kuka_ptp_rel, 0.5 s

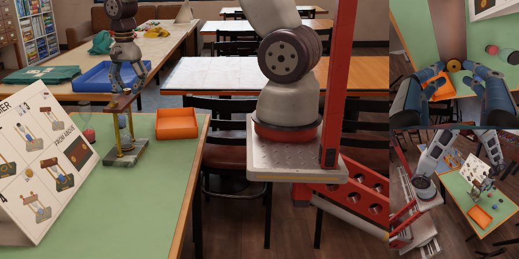R joints 25 29 109 0 42 -16, 732 -217 986, 0 0 -100, 99 -15 0, 34, tips 18 -25 147, 18 25 147, -18 25 147, -18 -25 146. Torso joints 459. Base. Camera 369 939 1337, 12 -91 -39, -99 -12 -3

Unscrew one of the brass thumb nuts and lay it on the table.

PTP_REL {A1 -0.78, A2 -1.62, A3 3.04, A4 -0.07, A5 -1.41, A6 64.46}
GRIP(34.1)
